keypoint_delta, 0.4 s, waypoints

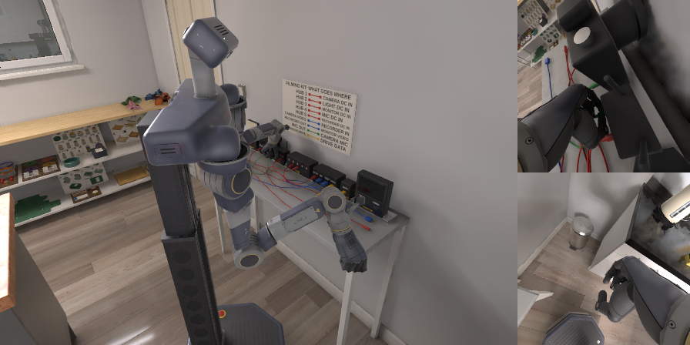R 250 725 661, -5 97 22, 51 21 -83, 6, tips 17 32 106, 18 62 108, 6 43 74, -10 40 66, -22 39 59. L 52 796 1540, 24 96 -14, 67 -27 -69, 0, tips 14 -39 104, 18 -58 107, 6 -45 63, -10 -42 56, -22 -41 51. Base. Camera 835, -2 49 87, 100 5 0

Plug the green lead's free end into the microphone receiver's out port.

R501500501502501496497499503t499500500i500500500m500500500r500500499l500500500 L510499505503499502503499502t509474479i507529477r500500500l501501501 B500500500
